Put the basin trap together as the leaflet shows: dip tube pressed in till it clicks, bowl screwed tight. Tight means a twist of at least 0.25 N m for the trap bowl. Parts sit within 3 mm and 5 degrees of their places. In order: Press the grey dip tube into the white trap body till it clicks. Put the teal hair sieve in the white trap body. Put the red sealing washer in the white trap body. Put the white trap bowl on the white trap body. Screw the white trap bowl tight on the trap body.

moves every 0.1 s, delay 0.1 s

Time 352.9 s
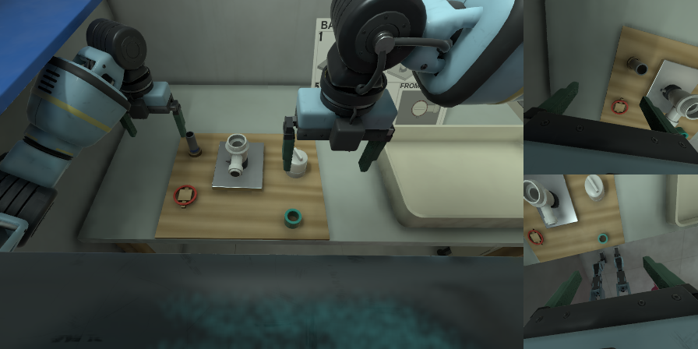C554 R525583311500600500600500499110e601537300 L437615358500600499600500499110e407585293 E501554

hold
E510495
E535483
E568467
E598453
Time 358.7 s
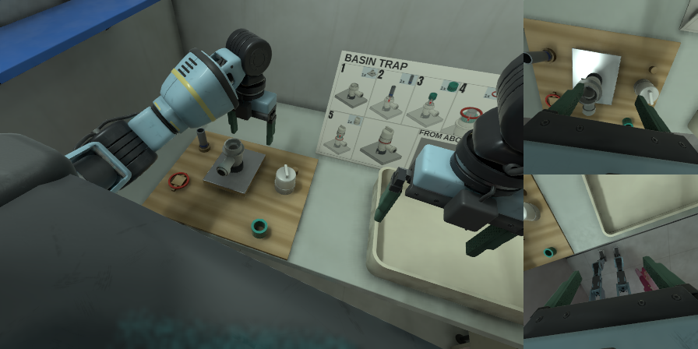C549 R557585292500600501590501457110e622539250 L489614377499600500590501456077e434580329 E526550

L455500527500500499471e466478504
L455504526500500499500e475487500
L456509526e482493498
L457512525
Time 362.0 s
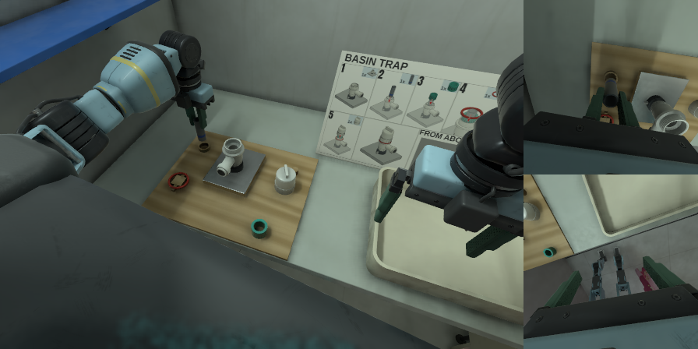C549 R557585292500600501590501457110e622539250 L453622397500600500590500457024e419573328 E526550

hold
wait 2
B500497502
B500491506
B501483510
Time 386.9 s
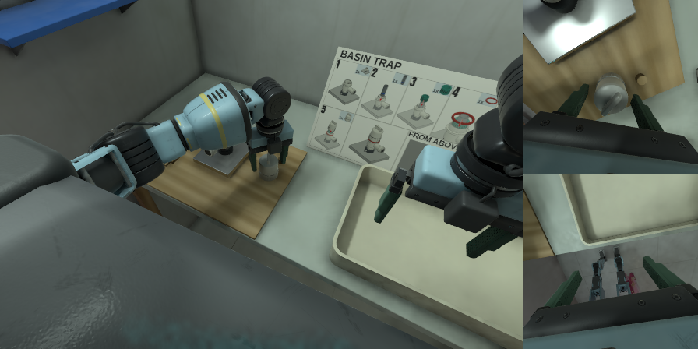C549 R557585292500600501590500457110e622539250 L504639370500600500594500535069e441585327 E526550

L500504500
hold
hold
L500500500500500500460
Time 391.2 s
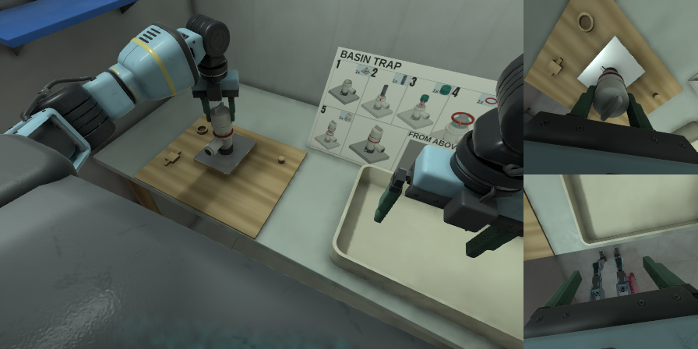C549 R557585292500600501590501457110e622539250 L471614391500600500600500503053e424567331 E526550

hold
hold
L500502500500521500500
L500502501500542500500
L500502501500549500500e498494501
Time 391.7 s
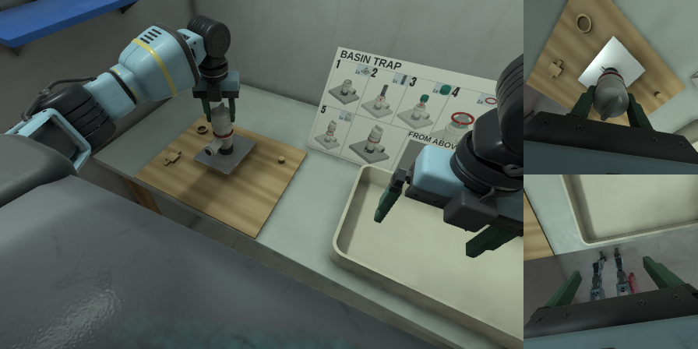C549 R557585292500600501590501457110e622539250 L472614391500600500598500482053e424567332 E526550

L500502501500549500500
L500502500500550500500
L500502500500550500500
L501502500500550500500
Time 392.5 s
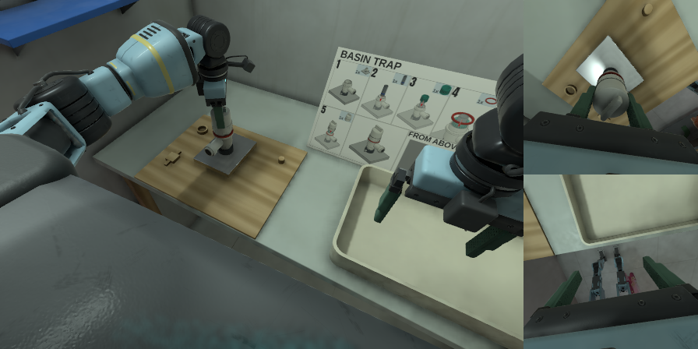C549 R557585292500600501590500457110e622539250 L472614391500600499489499401053e423563332 E526550

L501502500501550500500
L501502500501549500500
L501502500501550500500
L501502500501550500500
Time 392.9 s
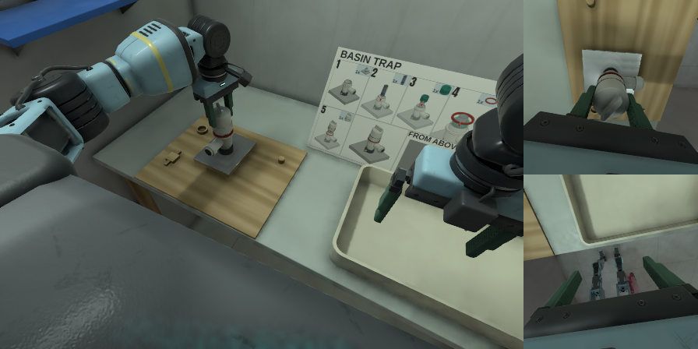C549 R557585292500600501590500457110e622539250 L472614391500600499424499435053e423562332 E526550

L500502500501550500500e496496500
L500502500501550500500
L500502500501547499500
L500502500501529499500
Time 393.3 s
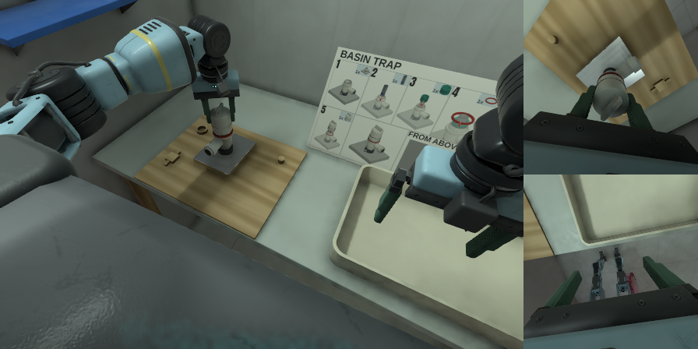C549 R557585292500600500590501457110e622539250 L471614390500600499400500505053e422561332 E526550

hold
L500501500501502499500
hold
L500502500501500499510
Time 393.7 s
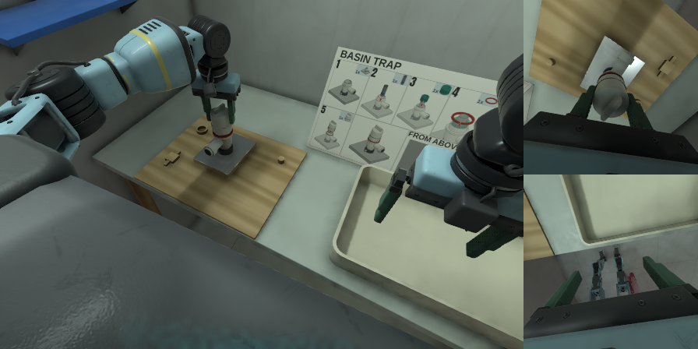C549 R557585292500600501590501457110e622539250 L471614390500600499402500522053e422560332 E526550

hold
hold
L500499500
L500499500500496500500
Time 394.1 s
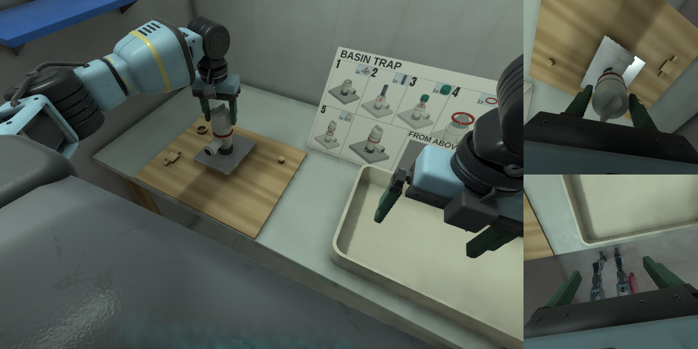C549 R557585292500600501590500457110e622539250 L471614390500600500402500522063e421561332 E526550

L500500500500478500500
L500501500500459500500
L500501500499450500500
L501500500499448500500e501500500
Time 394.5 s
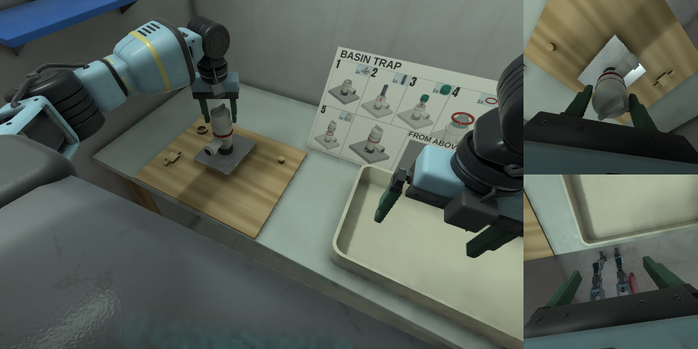C549 R557585292500600501590500457110e622539250 L471614390500600500402500480063e422562332 E526550

L500500500500448500500
L500500500500448500500
L500500500500448499500
L500500500500449500500
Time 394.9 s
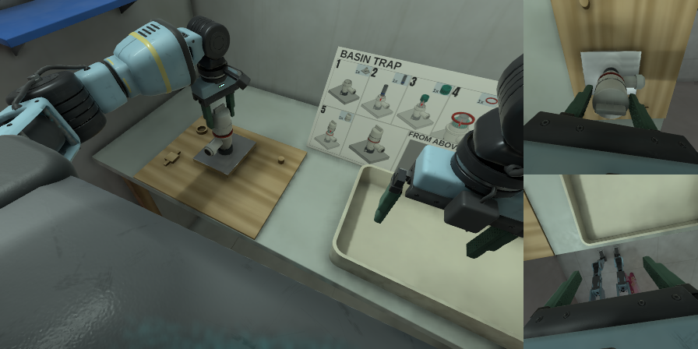C549 R557585292500600501590501457110e622539250 L471614390500600500446500416063e422563332 E526550

L500500500499449500500
L500500500500448500500e501501499
L500501500500448500500
L500500500500448499500
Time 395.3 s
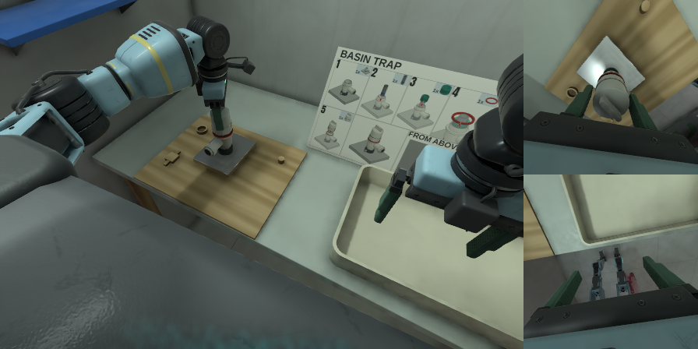C549 R557585292500600501590500457110e622539250 L471614391500600500522501402063e422564332 E526550

L500502499499448499500
L500500500499448500500
L500500500499448500500e501501500
L500500500500448500500
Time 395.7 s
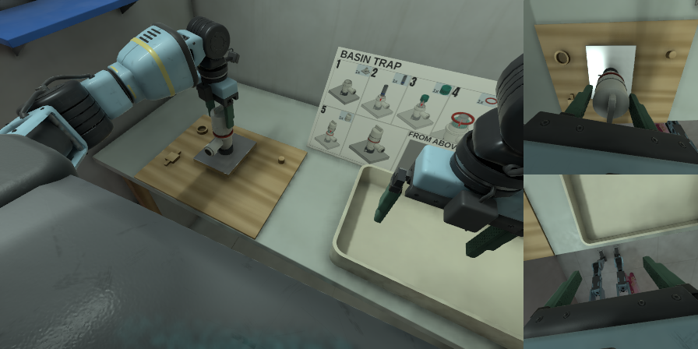C549 R557585292500600501590500457110e622539250 L472614391500600500585500448063e423566331 E526550

L500500500500449500500
L500500500500449500500
L500500500500449500500
L501500500500448500500
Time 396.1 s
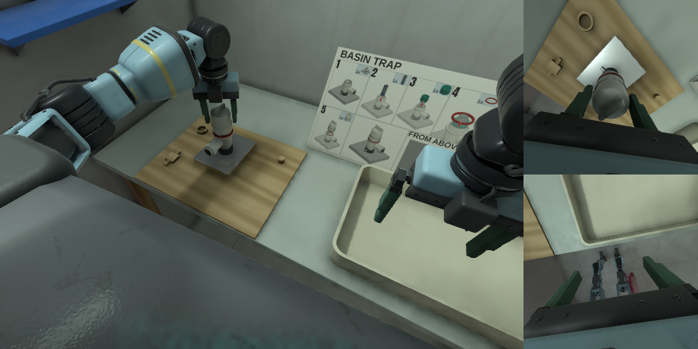C549 R557585292500600501590500457110e622539250 L471614391500600500597500523063e424568331 E526550

L501501500500448499500e501503499
L500500500500448499500
L499500500500448500500
L500501499499448500500
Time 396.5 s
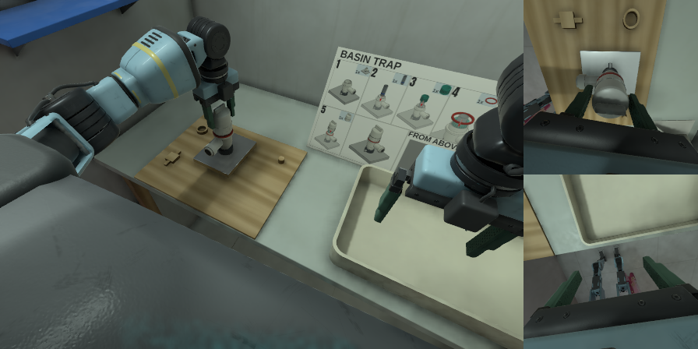C549 R557585292500600501590500457110e622539250 L472614391500600500551500586063e425570331 E526550

L500500500499448500500
L500500500500452500500e501503500
L500501500500471500500
L500500500500490500500
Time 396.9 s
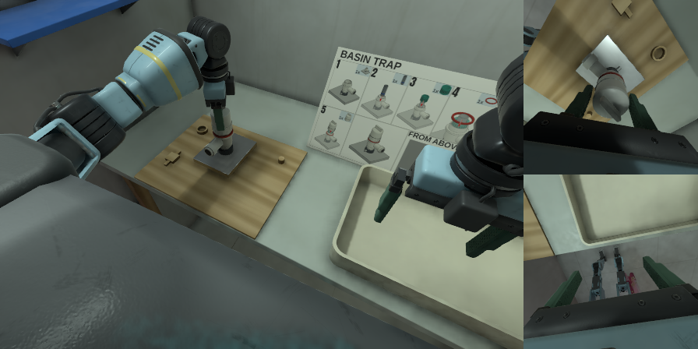C549 R557585292500600500590501457110e622539250 L471615390500600500482500598063e426572330 E526550

hold
L500500500500501500460
L500500500500501500460
L500500500500500500460
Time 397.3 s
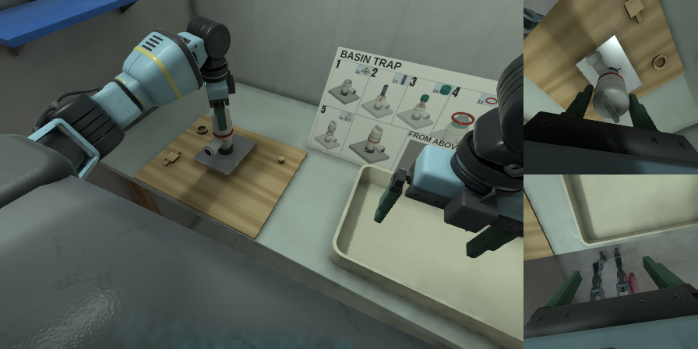C549 R557585292500600501590501457110e622539250 L471614390500600500478500598053e426572330 E526550

L500500500500500500490
L500500500500504500490
L500500500500522500490
L500500500500542500500
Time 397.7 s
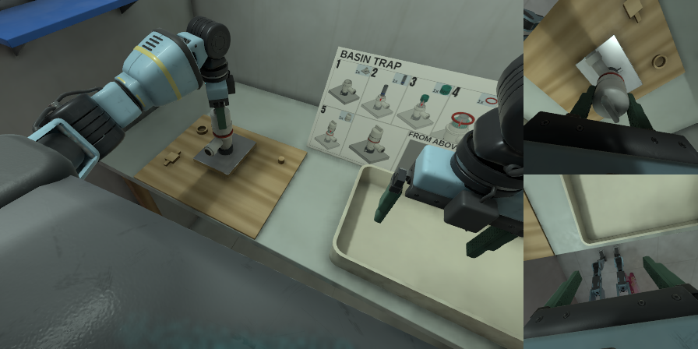C549 R557585292500600501590500457110e622539250 L471614390500600500485500599053e426571330 E526550

L500500500501550500500
L500500500501552500500
L500500500501552500500
L500500500501552500500e496493501
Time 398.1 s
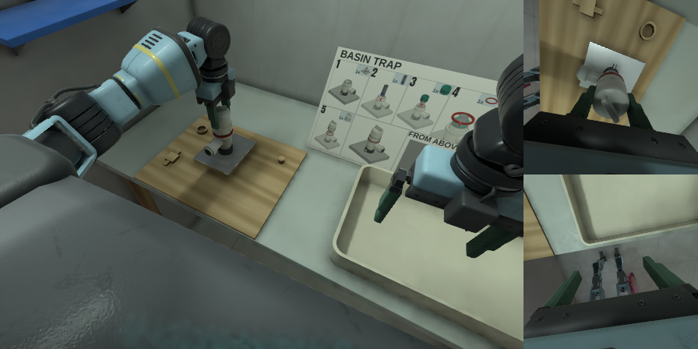C549 R557585292500600501590500457110e622539250 L471614390500600500557500582053e425570331 E526550

L500500500501553500500
L500500500501552500500
L500500500501552500500
L500500500501553500500
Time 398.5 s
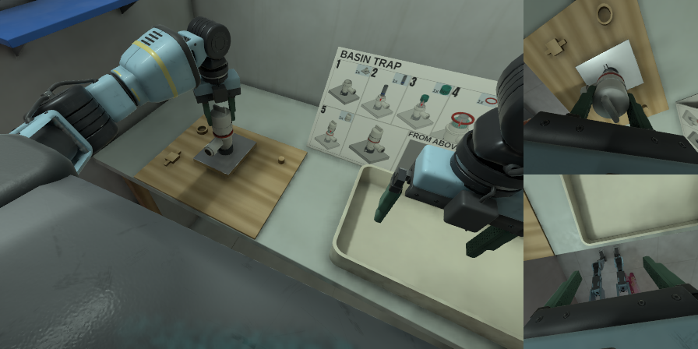C549 R557585292500600501590500457110e622539250 L471615390500600499599500517053e424567331 E526550

L500500500501553500500
L500500500501552500500e497493501
L500500500501552500500
L500500500501552500500
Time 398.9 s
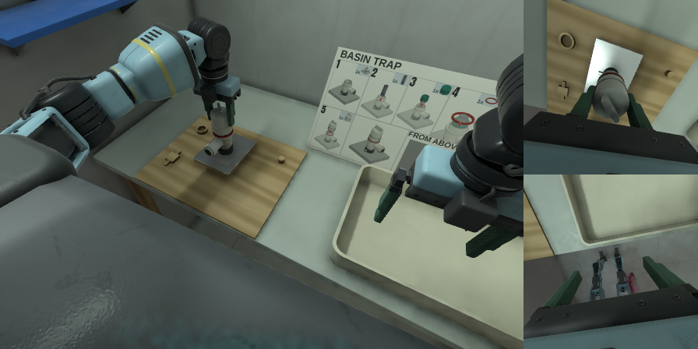C549 R557585292500600501590500457110e622539250 L472615391500600500581500441053e423565332 E526550

L500500500501552500500
L500500500501552500500
L500500500501552500500
L500500500501552500500
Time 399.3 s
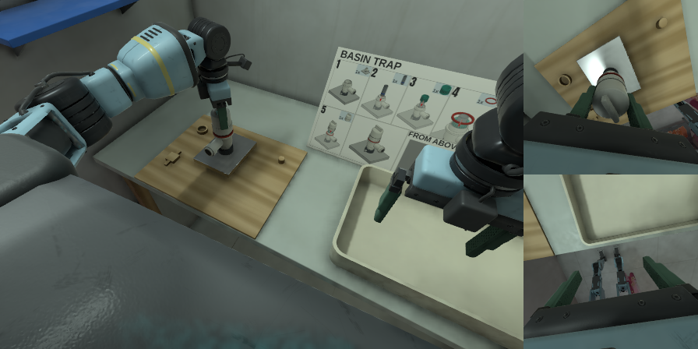C549 R557585292500600500590500457110e622539250 L472615391500600500514500401053e423564332 E526550

L500500500501553500500e497494501
L500500500501552500500
L500500500501552500500
L500500500501552500500
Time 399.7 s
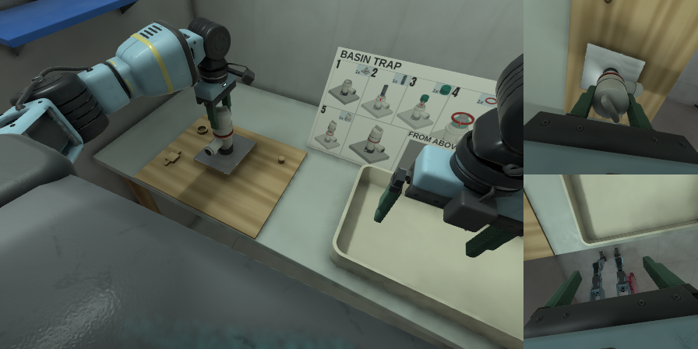C549 R557585292500600500590500457110e622539250 L471615391500600499439499421053e422562332 E526550

L500500500501552500500
L500500500501552500500
L500500500501552500500
L500500500501549500500e497495501
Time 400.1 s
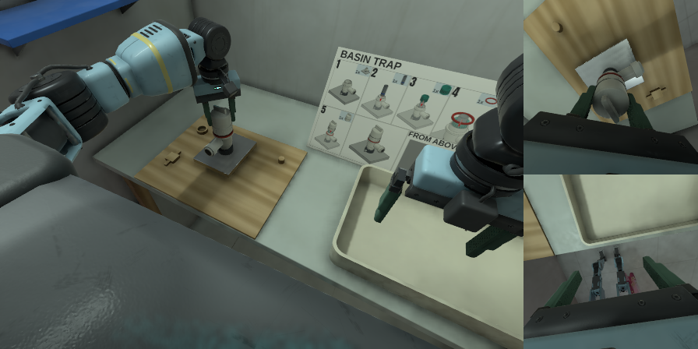C549 R557585292500600501590500457110e622539250 L471615391500600499401500489053e422562332 E526550

L500500500501530499500
hold
L500500500500502500500
hold
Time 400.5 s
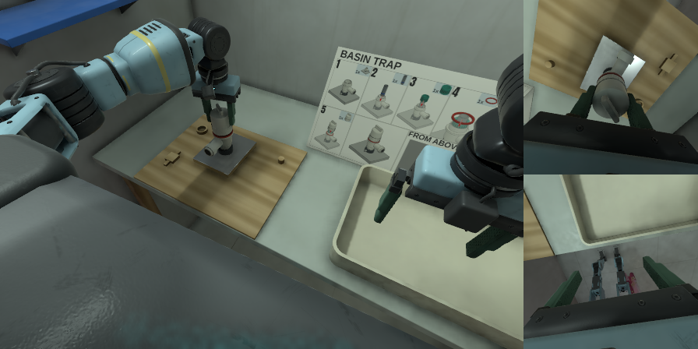C549 R557585292500600501590501457110e622539250 L471615390500600500403500525053e422560332 E526550

hold
L500500500500499500510
hold
hold
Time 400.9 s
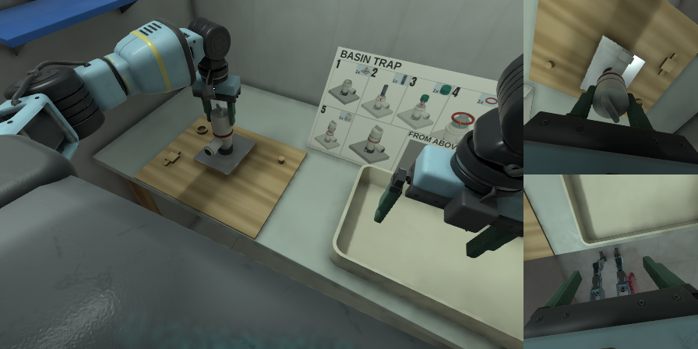C549 R557585292500600501590500457110e622539250 L471615390500600500403500525061e422560332 E526550

hold
L500500500500497500500
L500500500500478499500
L500500500500458499500
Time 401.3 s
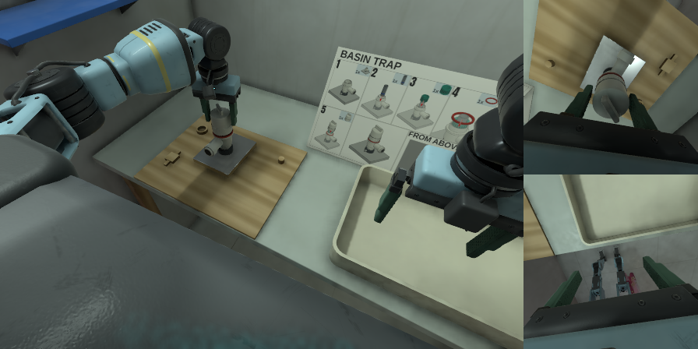C549 R557585292500600501590501457110e622539250 L472615390500600500402500519063e421561332 E526550

L500500500500450500500
L500500500500448500500
L500500500500448500500
L500500500499448500500e501500500
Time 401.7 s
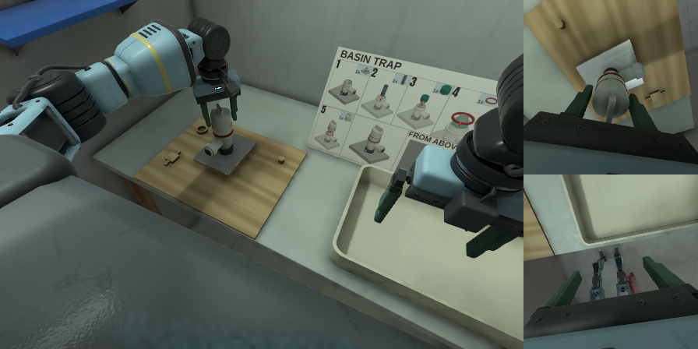C549 R557585292500600501590501457110e622539250 L471615390500600500416500445063e422563332 E526550

L500500500499448500500
L500500500500448500500
L500501500500448500500
L500500500500448499500
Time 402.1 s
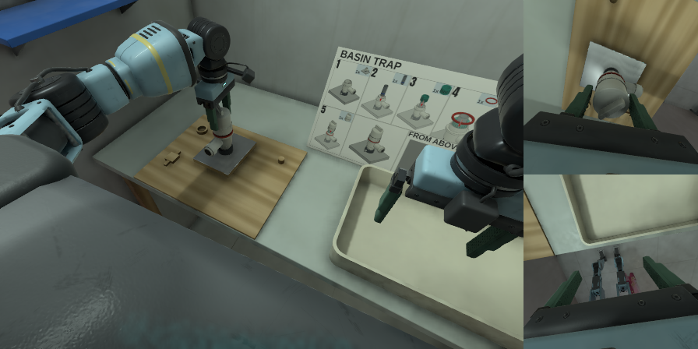C549 R557585292500600501590501457110e622539250 L471615390500600500480500402063e422564332 E526550

L501499500500448499500
L500500499499448500500e501501500
L500501500499448500500
L500500501500448500500
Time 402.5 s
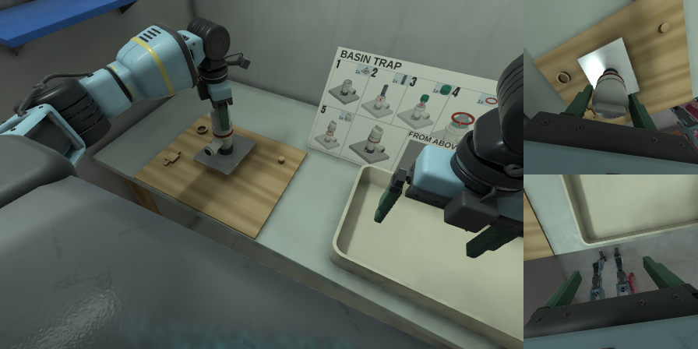C549 R557585292500600501590500457110e622539250 L471615390500600500556500417063e423565332 E526550

L500500500500448500500
L500500500500448500500
L500500500500448500500e501502499
L500500500500448499500
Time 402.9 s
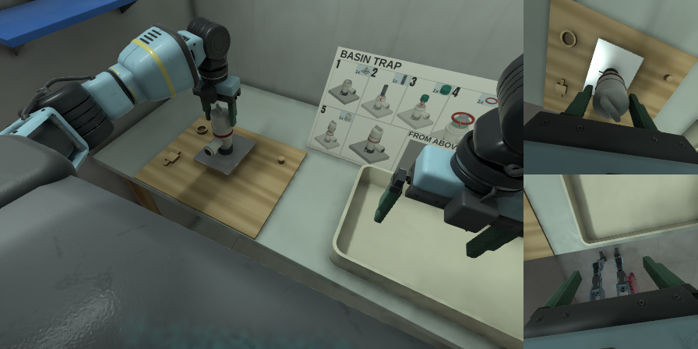C549 R557585292500600501590500457110e622539250 L471615390500600500598500483063e423567331 E526550

L500499500500448499500
L500501499499448500500
L500501500499448500500
L501500500500447500500e501503499
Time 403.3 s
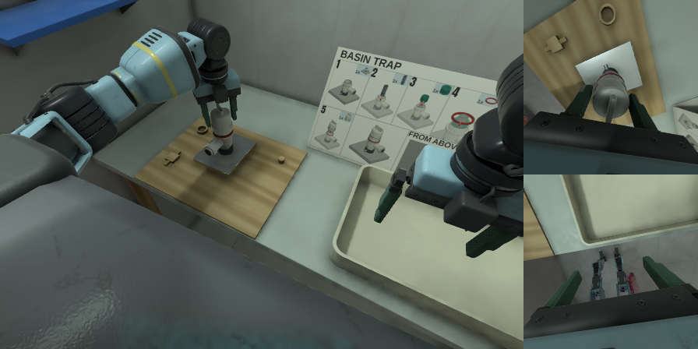C549 R557585292500600501590500457110e622539250 L472615391500600500581500559063e425569331 E526550

L500500500500448500500
L499500500500448499500
L500501500500448499500
L500500500500452500500
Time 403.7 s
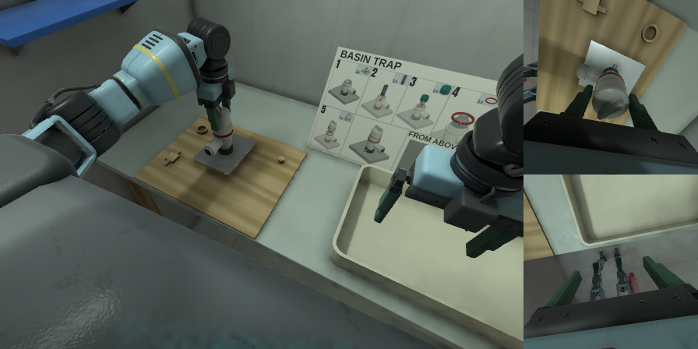C549 R557585292500600501590501457110e622539250 L471615391500600500515500599063e425571330 E526550

L500500500500470500500
L500500500500489500500
hold
L500500500500500500460
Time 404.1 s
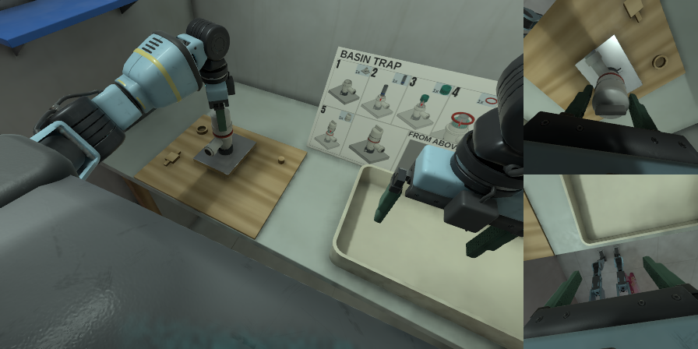C549 R557585292500600501590501457110e622539250 L471615391500600500477500597063e426573330 E526550

L500500500500501500460
L500500500500501500460
L500500500500500500490
L500500500500503500490
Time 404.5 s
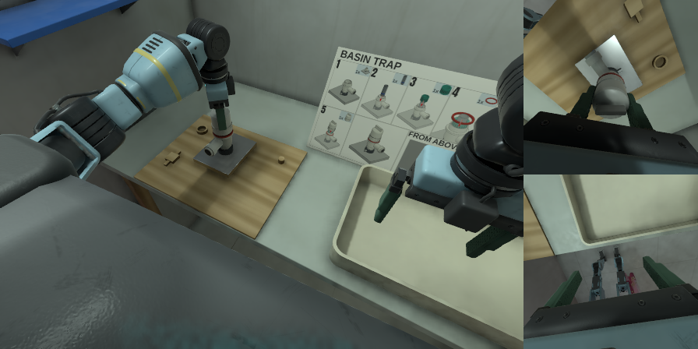C549 R557585292500600501590500457110e622539250 L471615391500600500478500598052e426573330 E526550

L500500500500522500490e498494501
L500500500500542500500
L500500500500551501500
L500500500501552501500
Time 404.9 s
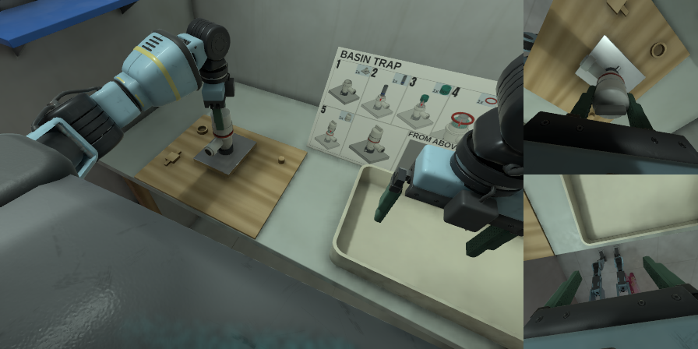C549 R557585292500600501590500457110e622539250 L472615391500600500520500598052e425571331 E526550

L500500500501552500500
L500500500501552500500
L500500500501552500500e496493502
L500500500501553500500
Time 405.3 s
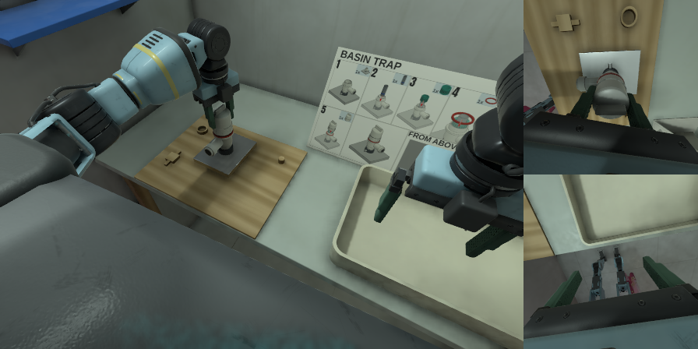C549 R557585292500600501590500457110e622539250 L472615391500600499584500554052e424568331 E526550

L500500500501552500500
L500500500501552500500
L500500500501552500500
L500500500501553500500
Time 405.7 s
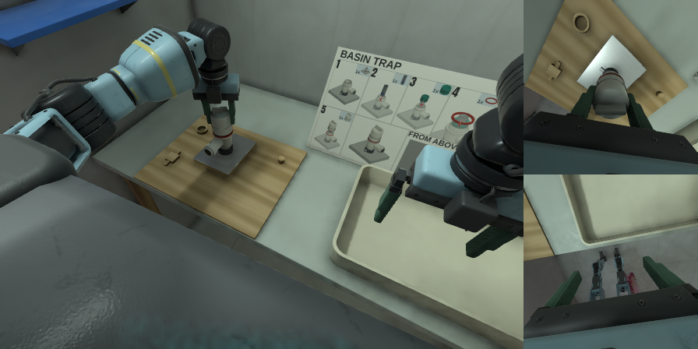C549 R557585292500600501590500457110e622539250 L471615390500600499597500477052e424567331 E526550

L500500500501552500500
L500500500501552500500e496494501
L500500500501552500500
L500500500501553500500
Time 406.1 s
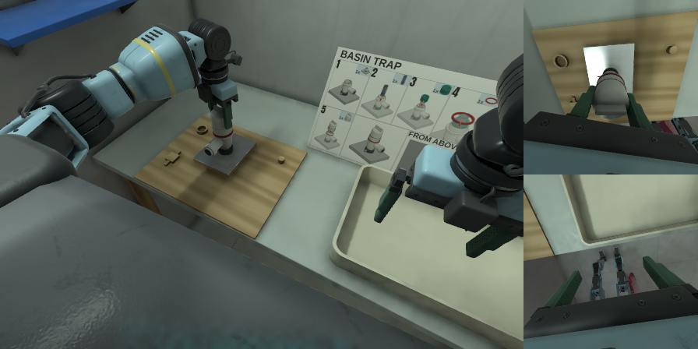C549 R557585292500600500590501457110e622539250 L471615390500600499552500414052e423564332 E526550

L500500500501552500500
L500500500501553499500
L500500500501552499500
L500500500501552500500e497494500
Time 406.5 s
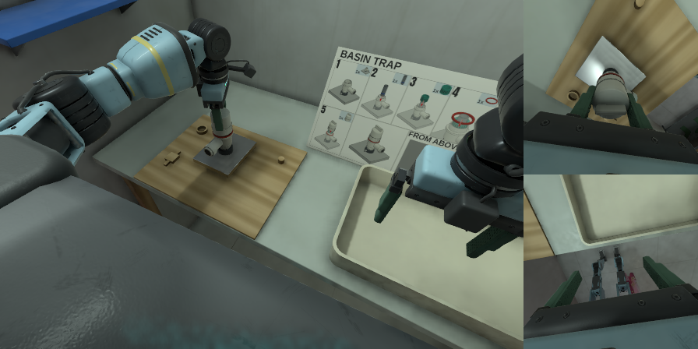C549 R557585292500600501590501457110e622539250 L471615390500600499474499403052e422564332 E526550

L500500500501552500500
L500500501501552499500
L500500501501552499500
L500500501501552499500
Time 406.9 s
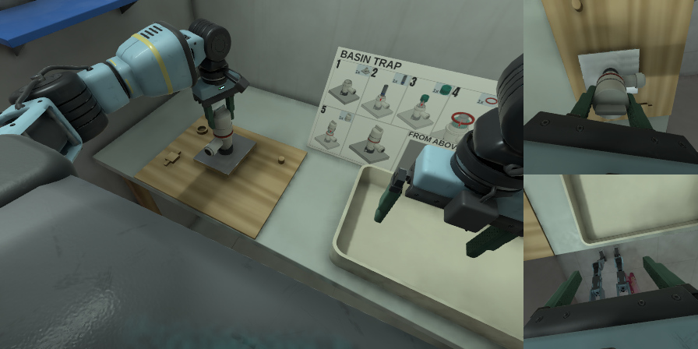C549 R557585292500600501590501457110e622539250 L471616390500600499413499450052e422562332 E526550

L500500501501553499500
L500500501501549499500
L500500501501530499500
hold
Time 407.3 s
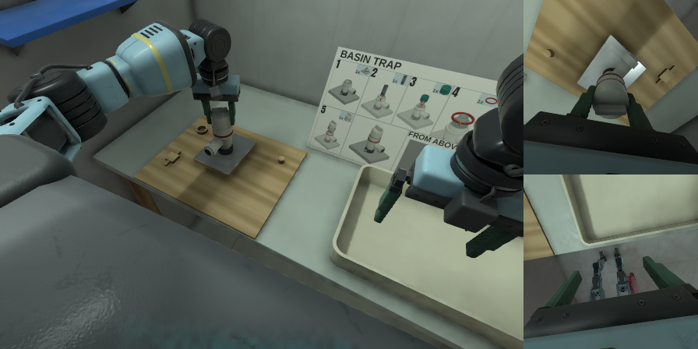C549 R557585292500600501590501457110e622539250 L471616390499600500402500521052e422562332 E526550

hold
hold
L500499500500500499510
hold
